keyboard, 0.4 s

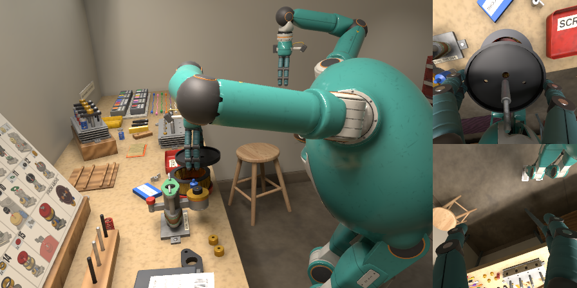R 257 293 1403, 0 100 0, -26 0 -96, 126, tips 0 -75 146, 12 74 147, -12 74 147. L -83 403 939, 0 100 1, 12 -1 99, 126, tips 0 74 145, 12 -70 147, -12 -71 147. Base. Camera 1374, -2 37 93, 100 6 0

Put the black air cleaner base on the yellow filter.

L> a27 f28 w6 i1 q1 l1 x14
